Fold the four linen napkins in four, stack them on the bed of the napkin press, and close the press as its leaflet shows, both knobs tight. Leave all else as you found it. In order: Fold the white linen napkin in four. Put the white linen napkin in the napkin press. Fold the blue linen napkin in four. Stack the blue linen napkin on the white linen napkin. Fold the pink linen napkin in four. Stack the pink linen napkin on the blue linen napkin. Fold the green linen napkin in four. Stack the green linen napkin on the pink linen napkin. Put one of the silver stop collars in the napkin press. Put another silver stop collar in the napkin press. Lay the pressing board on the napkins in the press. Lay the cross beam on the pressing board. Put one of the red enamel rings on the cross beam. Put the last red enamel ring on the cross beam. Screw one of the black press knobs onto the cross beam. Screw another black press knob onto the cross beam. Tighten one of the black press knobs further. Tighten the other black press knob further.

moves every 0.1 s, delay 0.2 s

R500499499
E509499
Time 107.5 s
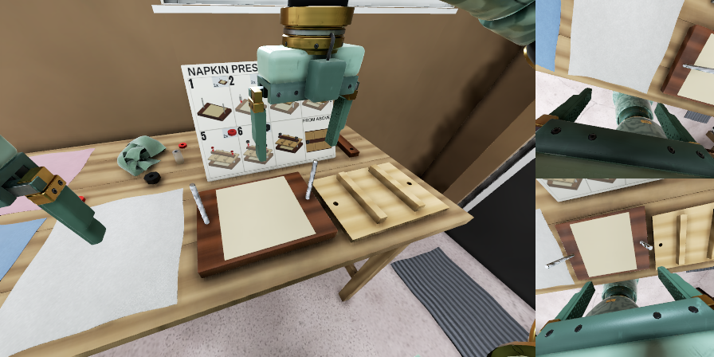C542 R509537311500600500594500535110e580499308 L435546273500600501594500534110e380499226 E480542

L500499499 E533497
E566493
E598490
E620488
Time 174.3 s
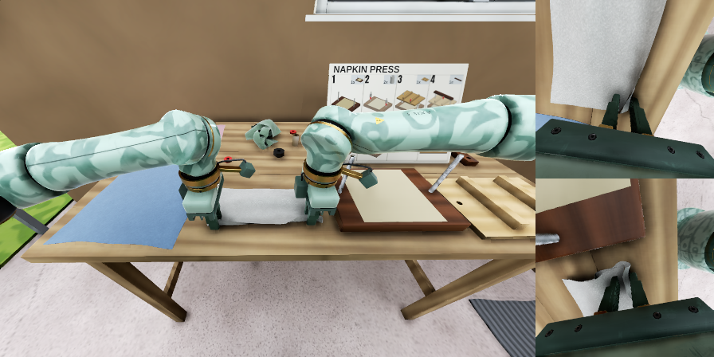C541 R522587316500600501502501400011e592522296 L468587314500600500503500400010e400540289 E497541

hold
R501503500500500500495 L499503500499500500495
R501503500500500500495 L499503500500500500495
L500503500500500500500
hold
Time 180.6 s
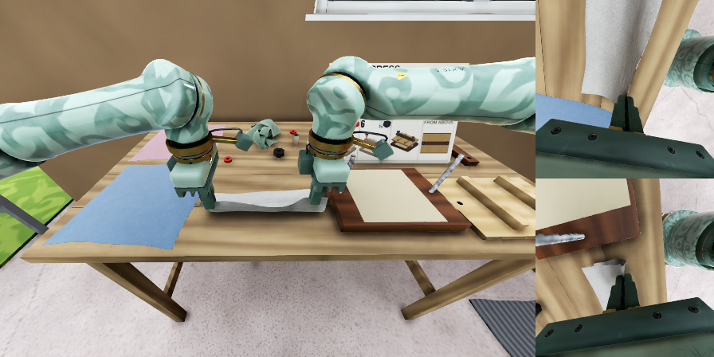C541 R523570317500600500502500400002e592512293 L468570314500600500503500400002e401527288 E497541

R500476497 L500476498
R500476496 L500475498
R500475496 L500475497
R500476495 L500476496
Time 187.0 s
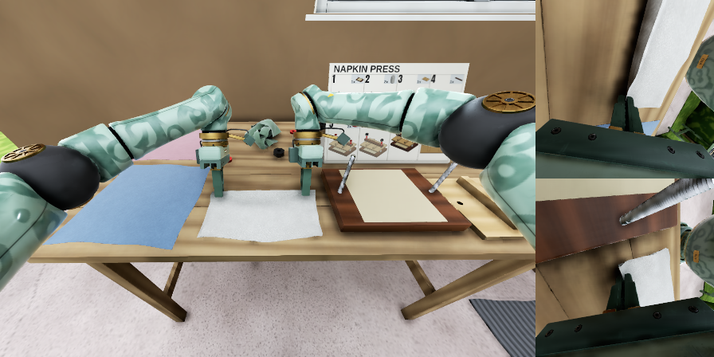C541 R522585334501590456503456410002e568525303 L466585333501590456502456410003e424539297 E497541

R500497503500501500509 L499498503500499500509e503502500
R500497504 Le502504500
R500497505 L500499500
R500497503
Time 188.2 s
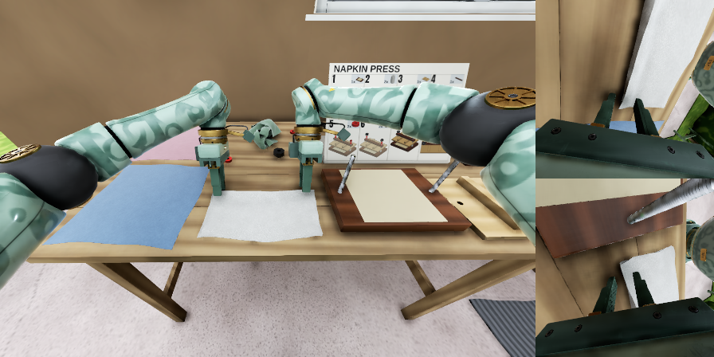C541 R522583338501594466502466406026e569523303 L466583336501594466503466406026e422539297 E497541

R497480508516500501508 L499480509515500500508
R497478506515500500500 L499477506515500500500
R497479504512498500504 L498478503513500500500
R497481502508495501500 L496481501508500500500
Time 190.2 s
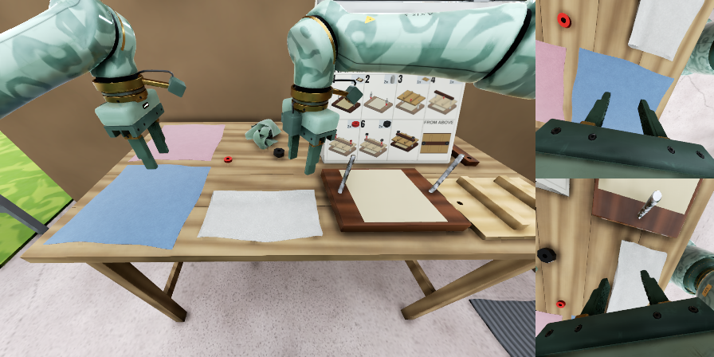C541 R515559332500600501548501412054e578506295 L436556332500600501503501400049e391525281 E497541

hold
R497499498500496500500
R494500497500492500500
R490501496500489500500
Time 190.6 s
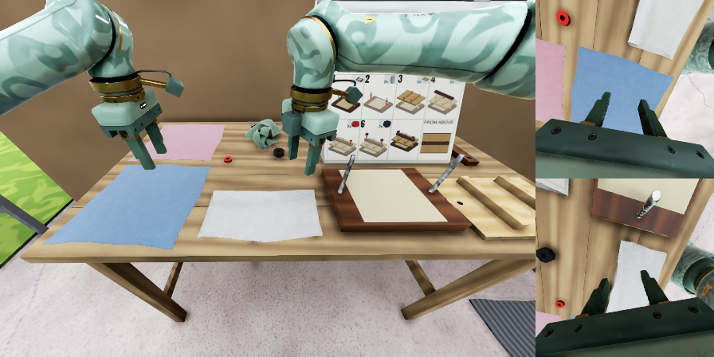C541 R515559332500600500550500413054e578506295 L436556332500600500503500400049e391525281 E497541

R488502495500486500500
R487503494500485500500
R488504494500484500500
R488506494500484500500
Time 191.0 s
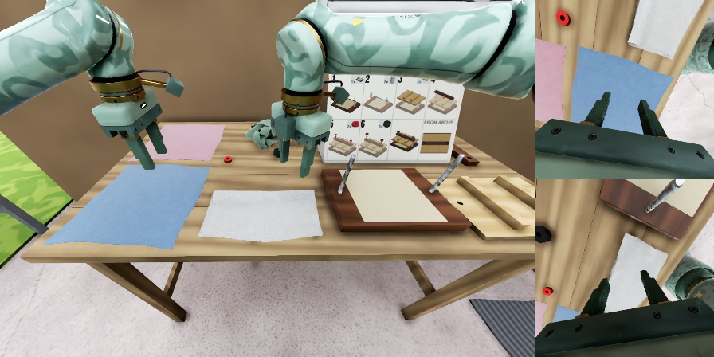C541 R510560330500600500566500425054e575506296 L436556332500600500503500400049e391525281 E497541

R489507494500485500500
R490508495500485501500
R489508495500484501500
R490509494500484500500
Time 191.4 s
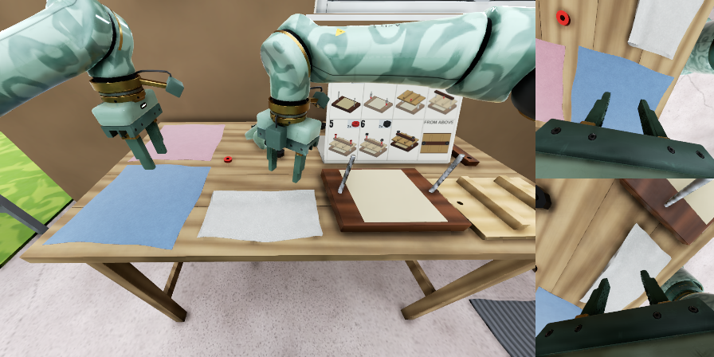C541 R505564328500600500582500443054e572507297 L436556332500600500503500400049e391525281 E497541

R490510494500485500500
R490512494500485500500
R491512495500484500500
R492512495500484500500
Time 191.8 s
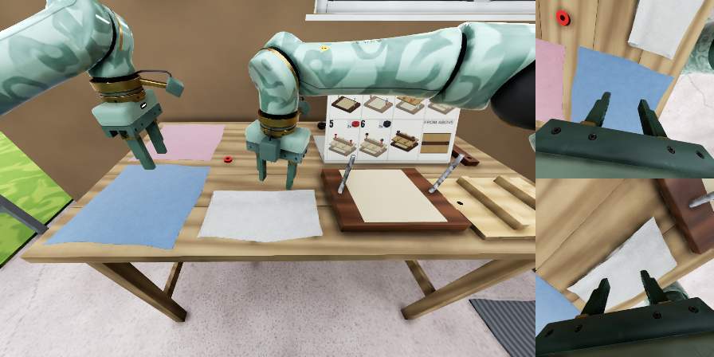C541 R500569325500600500593500464054e568509299 L436556332500600500503500400049e391525281 E497541

R492513494500485500500
R492514494500486500500
R492516494500486500500
R492520494500488500500
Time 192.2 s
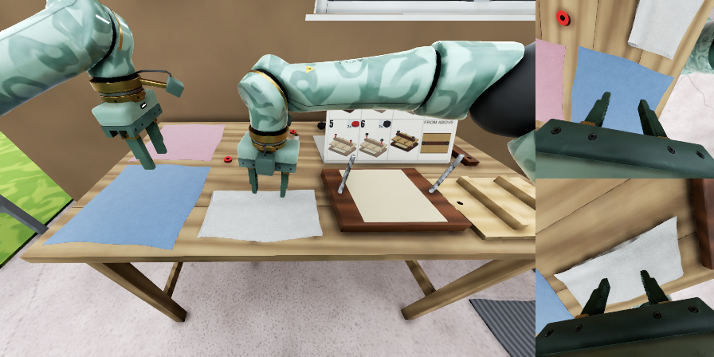C541 R497575323500600500599500487054e565512300 L436556332500600500503500400049e391525281 E497541

R494523495500491500500
R497519497
R499513499500499501500
R500507500
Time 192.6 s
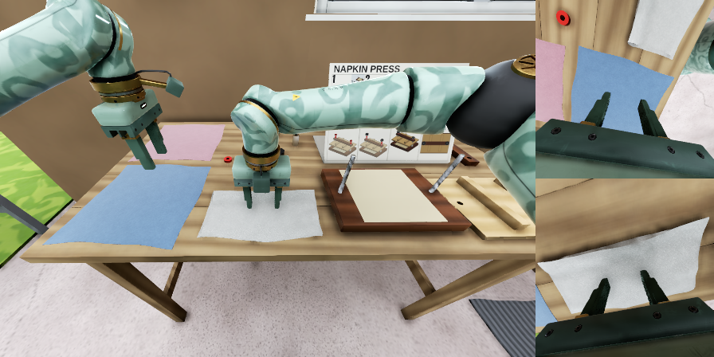C541 R494584321500600500600500501054e563517302 L436556332500600500503500400049e391525281 E497541

R501502499500500500500
hold
hold
R500499500
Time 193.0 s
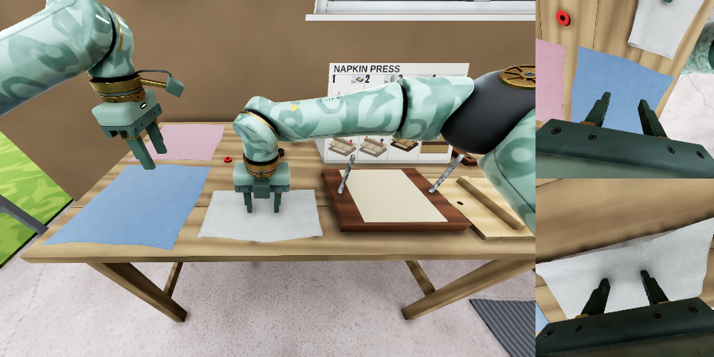C541 R494586321500600500600500501054e563518302 L436556332500600500503500400049e391525281 E497541

hold
hold
R500501499
R500502499
R500503499
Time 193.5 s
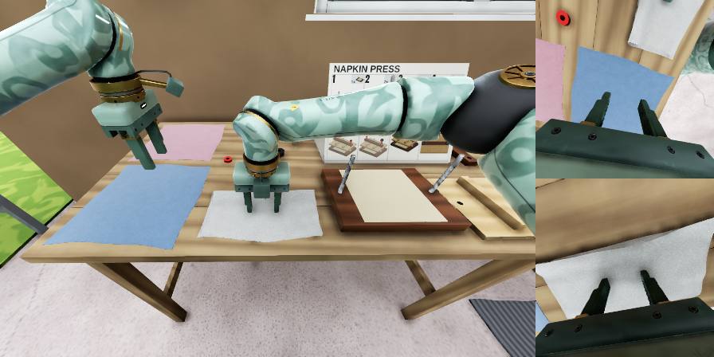C541 R494586321500600500600500501054e563518302 L436556332500600500503500400049e391525281 E497541

R500502500
R500502500
R500502499
R500502499500500500503
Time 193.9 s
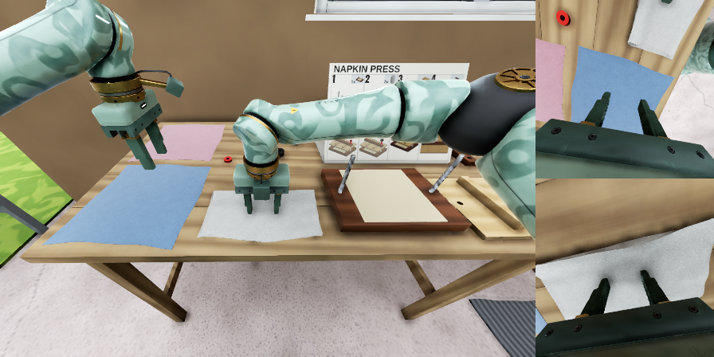C541 R494587321500600500600500501054e563519302 L436556332500600500503500400049e391525281 E497541

R500503499
R500502499500500500497
hold
hold
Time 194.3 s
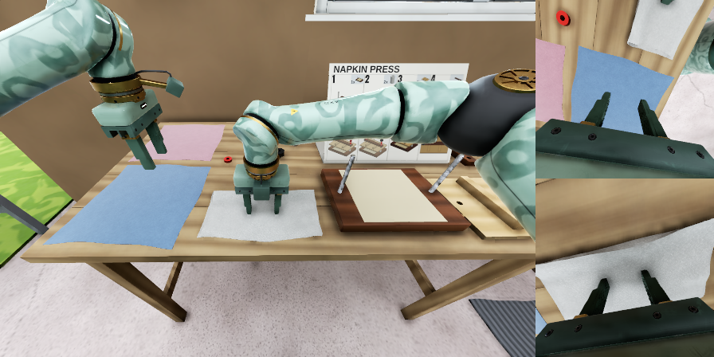C541 R494588322500600500600500501057e563519303 L436556332500600500503500400049e391525281 E497541

hold
hold
hold
R500502499500500500493
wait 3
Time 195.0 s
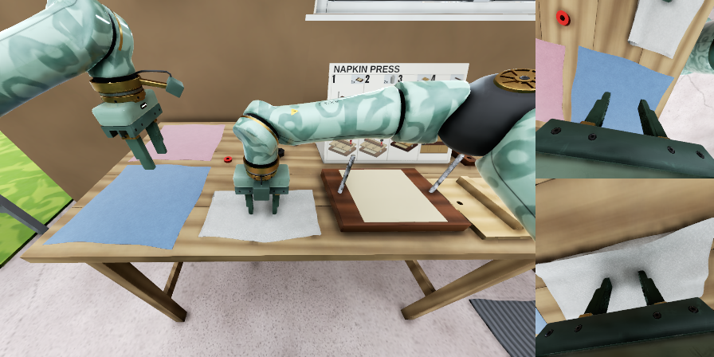C541 R494587321499600500600501501047e563519303 L436556332500600500503500400049e391525281 E497541

R501502499499500500490
hold
hold
hold
R500503500500500500491
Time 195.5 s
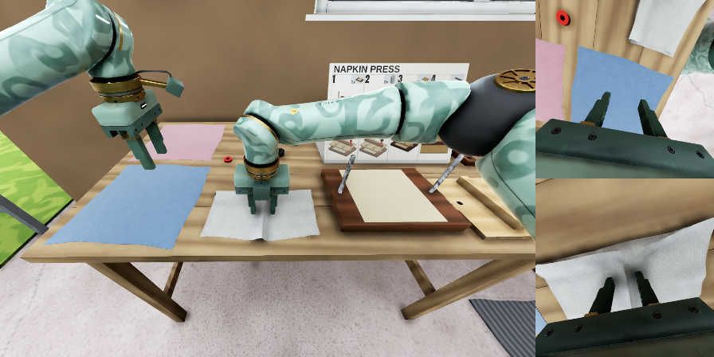C541 R494587321499600500600501501037e563519303 L436556332500600500503500400049e391525281 E497541

hold
R500502499
hold
R501502500500500500490
hold
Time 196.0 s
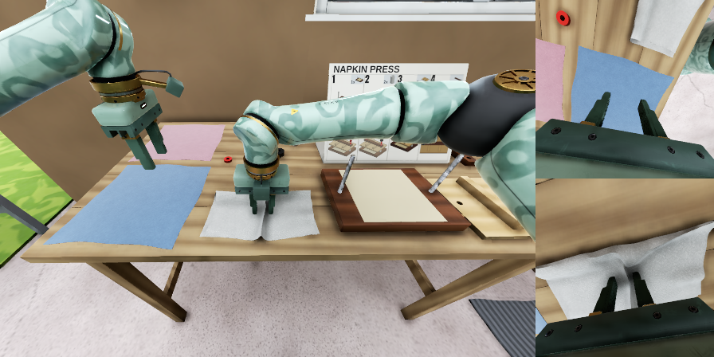C541 R494587321499600500600501501029e563519303 L436556332500600500503500400049e391525281 E497541

hold
hold
R500503499500500500492
hold
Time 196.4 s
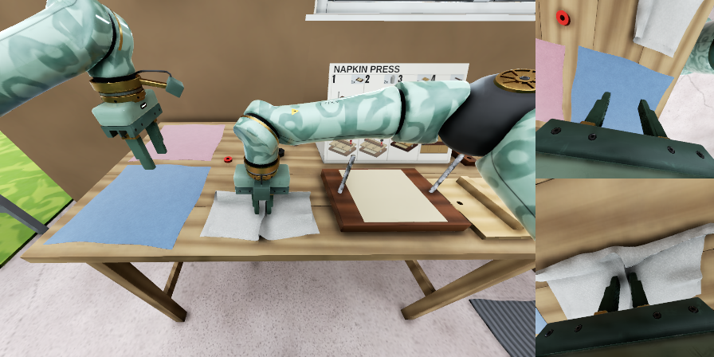C541 R494587321499600500600501501019e563519303 L436556332500600500503500400049e391525281 E497541

R500502499
hold
R500502499500500499494
R501502499500500499494
hold
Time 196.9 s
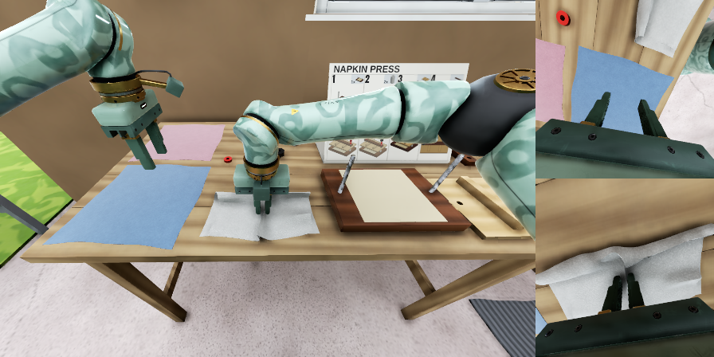C541 R494587321500600500600500501002e563519302 L436556332500600500503500400049e391525281 E497541

hold
hold
hold
hold
R500503500
hold
R500502499
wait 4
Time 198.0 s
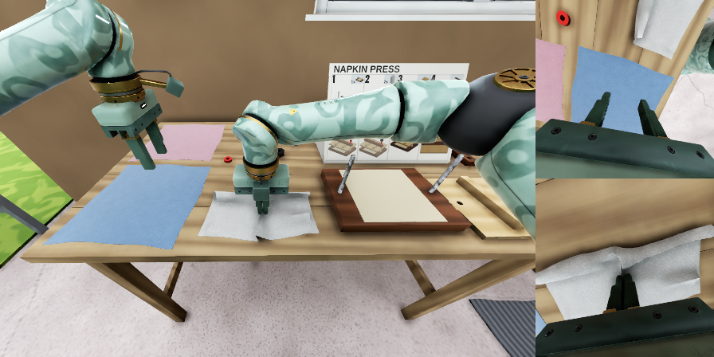C541 R494587321500600500600500501002e563519302 L436556332500600500503500400049e391525281 E497541

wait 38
R500499500
R500497500
R500493499
R500489499
R500488499
R500489500
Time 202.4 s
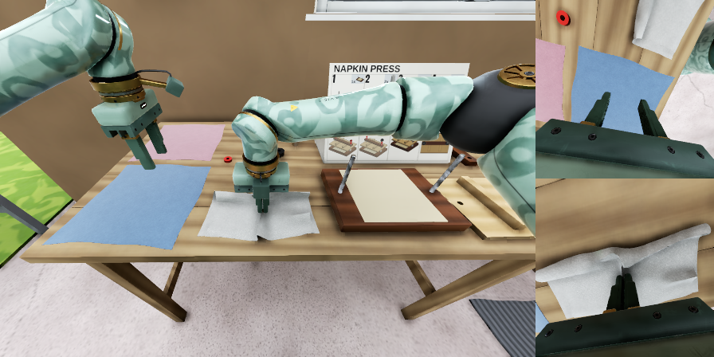C541 R494585321500600500600500501002e563517302 L436556332500600500503500400049e391525281 E497541

R501489500
R501488499
R500488499
R500489500
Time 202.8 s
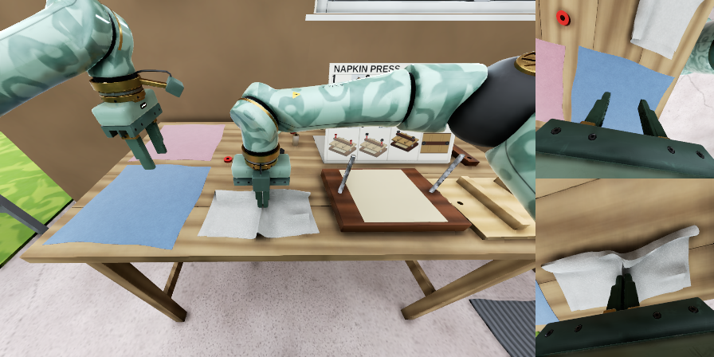C541 R494580321500600500600500501002e563514301 L436556332500600500503500400049e391525281 E497541

R500491500
R500493500
R500496499
hold
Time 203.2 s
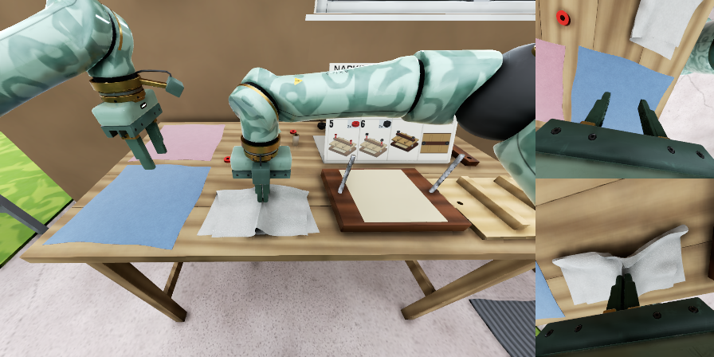C541 R494576321500600500600500501002e563513300 L436556332500600500503500400049e391525281 E497541

hold
hold
R500502500
R500505500
R500509499
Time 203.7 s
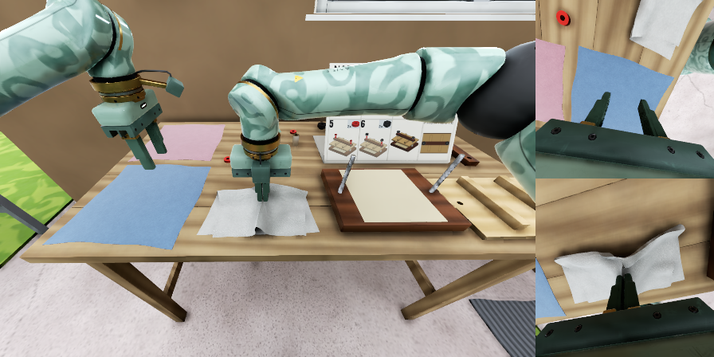C541 R494576321500600500600500501002e563512300 L436556332500600500503500400049e391525281 E497541

R500511499
R500511499
R500511499
R500512499
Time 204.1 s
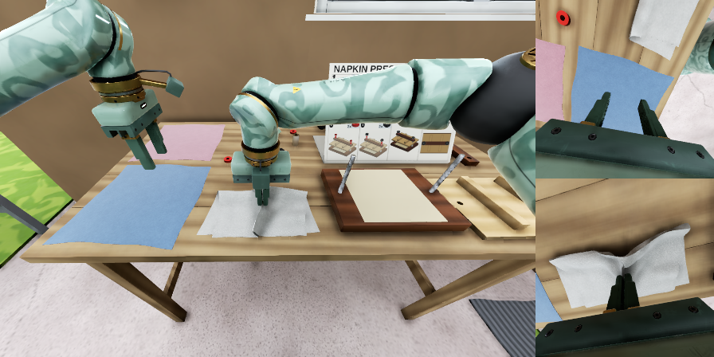C541 R494581321500600500600500501002e563515301 L436556332500600500503500400049e391525281 E497541

R500511499
R500509500
R500506500
R500503499
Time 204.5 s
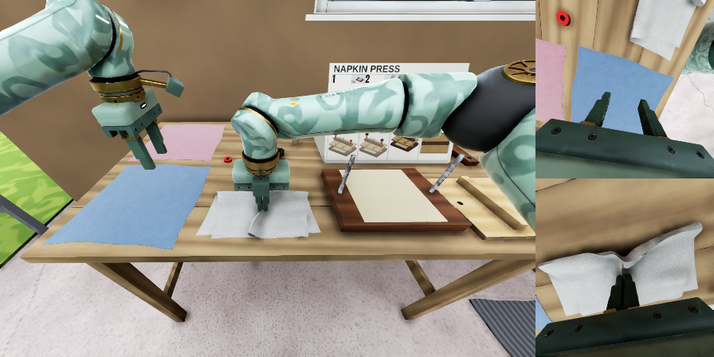C541 R494586321500600500600500501002e563518302 L436556332500600500503500400049e391525281 E497541

hold
hold
hold
hold
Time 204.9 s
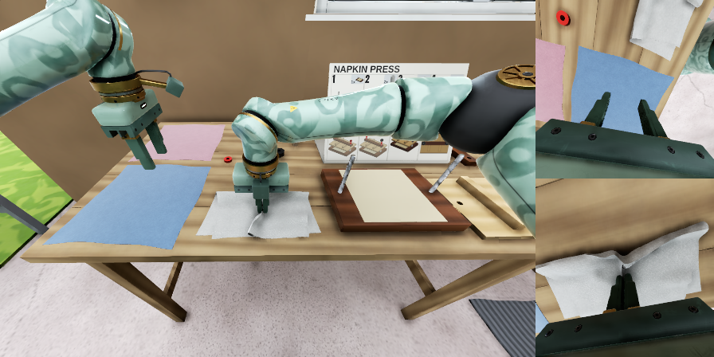C541 R494586321500600500600500501002e563518302 L436556332500600500503500400049e391525281 E497541

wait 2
R500500500
R500501500
hold
R501501499
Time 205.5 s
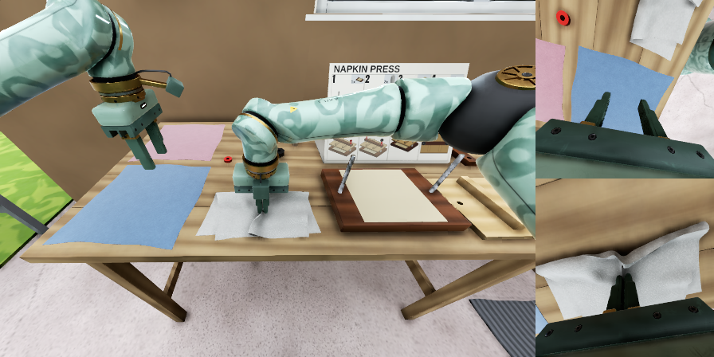C541 R494587321500600500600500501002e563518302 L436556332500600500503500400049e391525281 E497541

hold
hold
hold
hold
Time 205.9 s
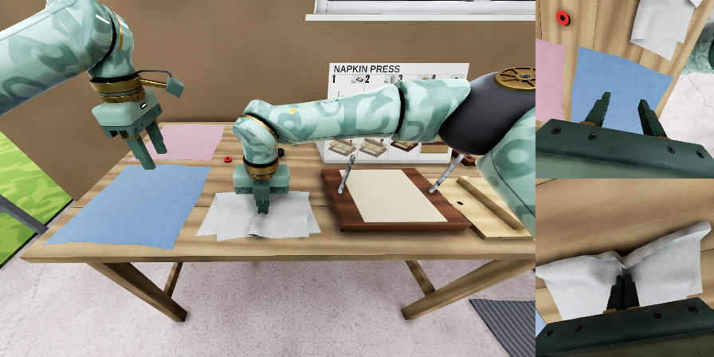C541 R494587321500600500600500501002e563519302 L436556332500600500503500400049e391525281 E497541

R500499500500500500510
hold
R500500499
hold
R500500499500500500505
hold
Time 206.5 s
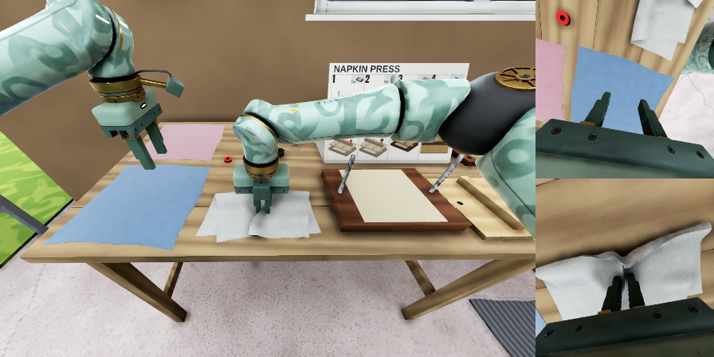C541 R494587321500600500600500501012e563519302 L436556332500600500503500400049e391525281 E497541

R500501499500500500505
hold
R500501500500499500505
hold
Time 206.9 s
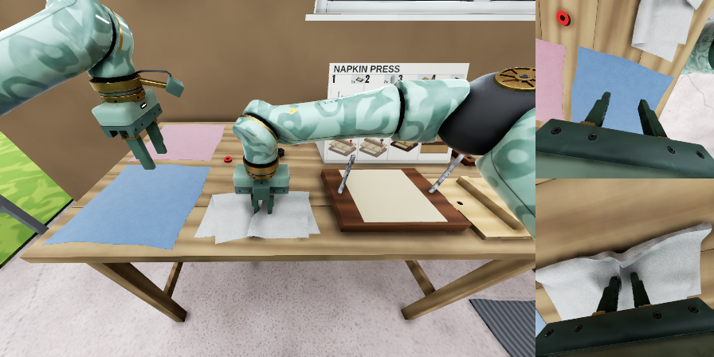C541 R494587321500600500600500501022e563519302 L436556332500600500503500400049e391525281 E497541

R500500499500500500505
R500501499
R500501500500500500505
hold
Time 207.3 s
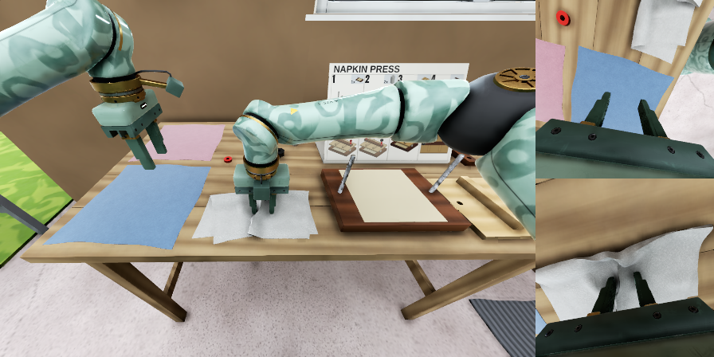C541 R494587321500600500600500502032e563519302 L436556332500600500503500400049e391525281 E497541

R500501500500500500505
hold
R500501499500500500506
hold
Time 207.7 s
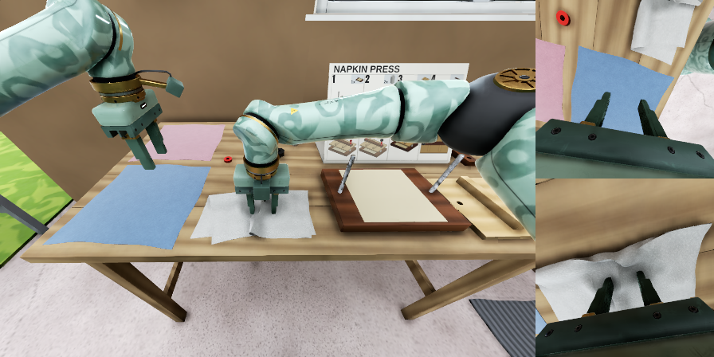C541 R494587321500600500600500502041e563519302 L436556332500600500503500400049e391525281 E497541

R500500499500500500505
hold
R500501500500500500505
hold
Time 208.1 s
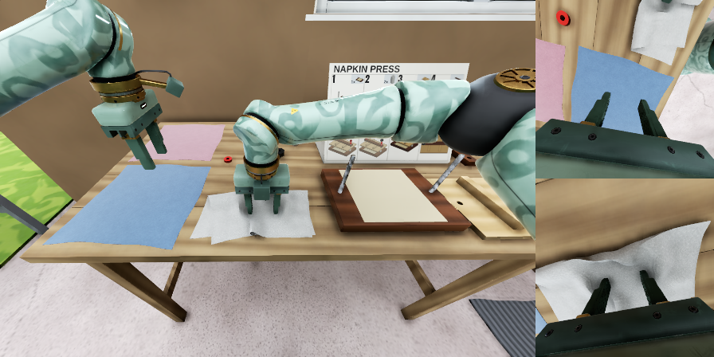C541 R494587321499600500600501502052e563519302 L436556332500600500503500400049e391525281 E497541

R500501500500500500505
hold
R500501499500500500505
hold
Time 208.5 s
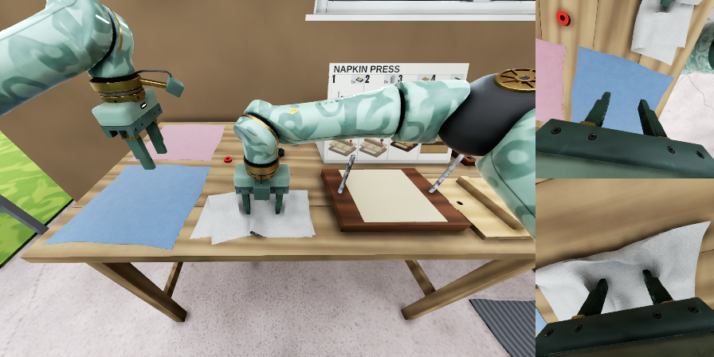C541 R494587321499600500600501502062e563519302 L436556332500600500503500400049e391525281 E497541

R501501500500500499506
hold
hold
hold
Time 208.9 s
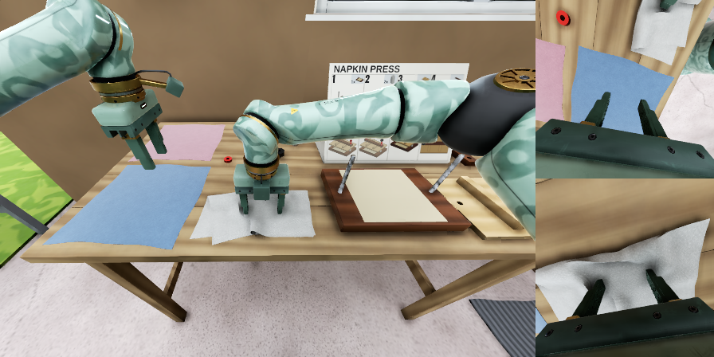C541 R494587321500600500600500502072e563519302 L436556332500600500503500400049e391525281 E497541

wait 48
R501491500501503500497 L507503499
R501482500501505500497 L514506498500499500500e505496503
R503481500501508499500 L517507498e506497504
R504485501500512499500 L516507498500499500500e507500505
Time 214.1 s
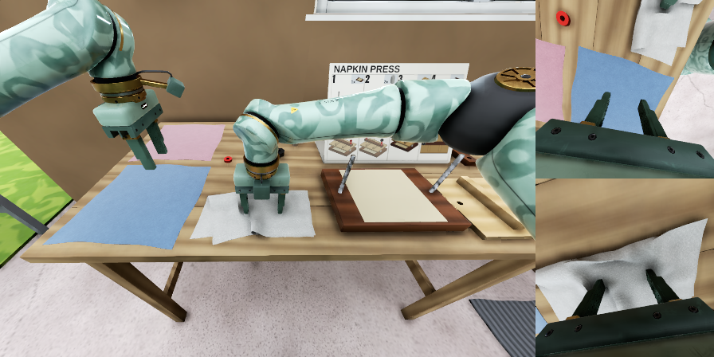C541 R494585321500600500600500499069e564517302 L439557332500600500503500400049e392525282 E497541

R504489502500515500500 L515508499
R505491503500516500496 L514506499500499500500
R506493502500515500500 L512505499
R507494503500515500500 L512505499500499499500
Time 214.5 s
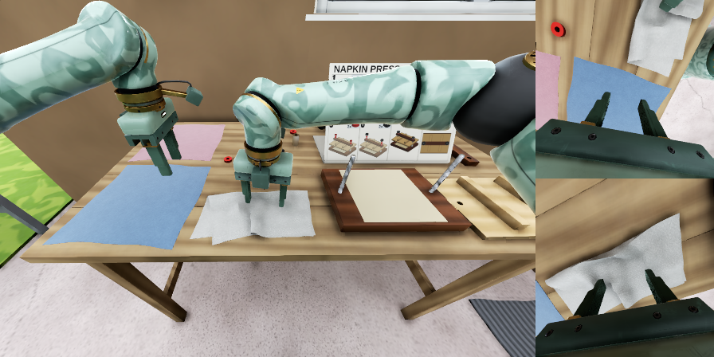C541 R496579322500600501598500480065e565514301 L445560332500600500504500400049e395525284 E497541

R507494503500516500500 L511505499
R508495504501515500497 L510504499
R509495504501515500500 L509503498
R509496503500516500500 L508502498500499500500
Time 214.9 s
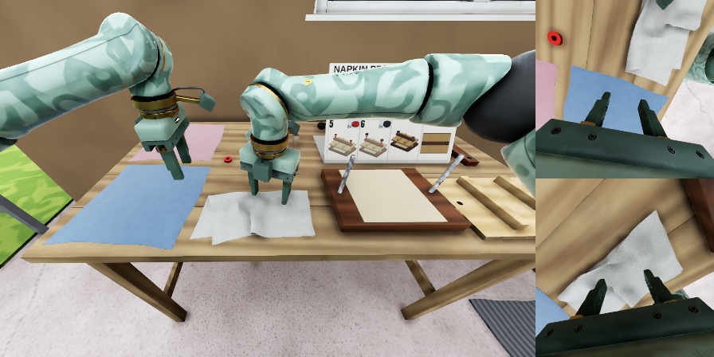C541 R499576324500600500590500457062e568513300 L451563332500600500506500400049e397526286 E497541

R509496504500516500500 L508502499
R509497505500515500496 L508503500
R510497505500515500500 L508504499
R511497504500516500500 L507503499500499500500
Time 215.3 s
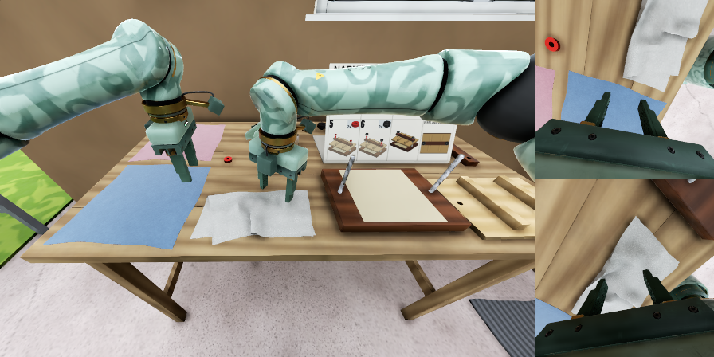C541 R503575326500600501577500436058e571513300 L454564331500600500507500400049e399527287 E497541

R511497504500516500500 L506503499
R510498505500515500497 L506504499
R510498506500515500500 L506505499500499500500
R511499505500515500500 L506506499
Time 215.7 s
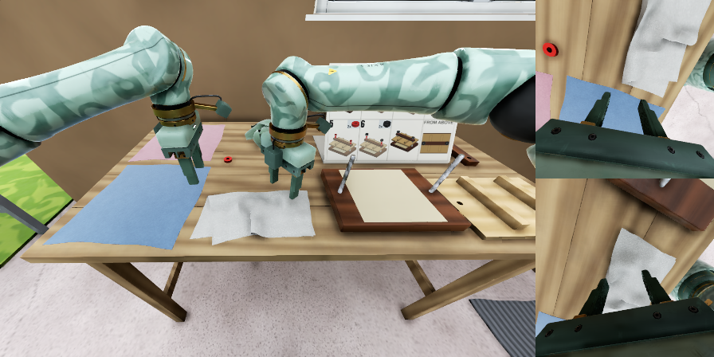C541 R508574329500600500559500419055e574513299 L457566331500600500508500400049e401528288 E497541

R511499505501515500500 L506506499
R511499505501516500497 L506507499
R510499505500516500500 L506508499500499500500
R510501505500515500500 L506511499
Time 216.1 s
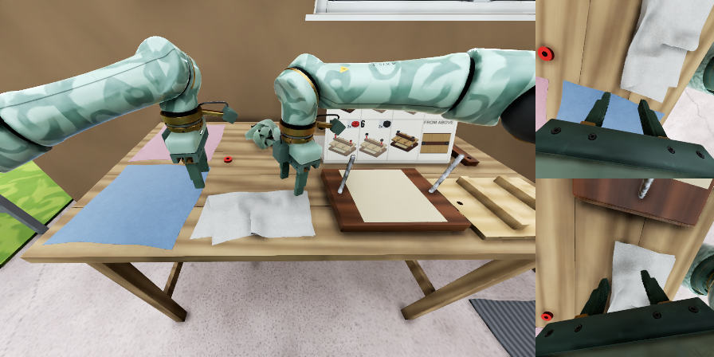C541 R512573331500600501538501408052e578513298 L460569331500600500508500400049e403529289 E497541

R511510506500515500500 L506518499
R510519506500515500500 L505523499
R508520505500512500500 L503523499
R507516503500509499497 L502518499
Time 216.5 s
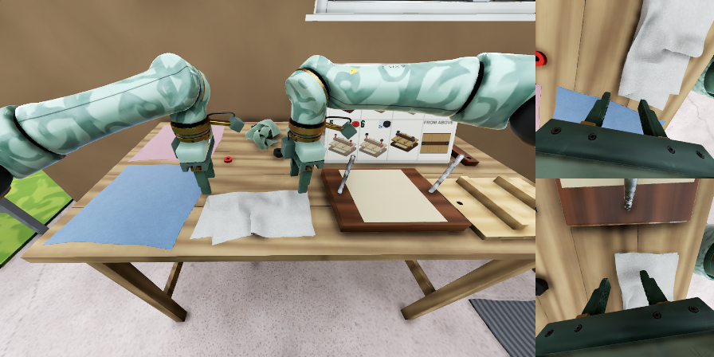C541 R517577334500600500515500401052e581517299 L463576331500600500509500400049e404534290 E497541

R504508501 L501508499
R501502500501501500500 L501502499
hold
hold
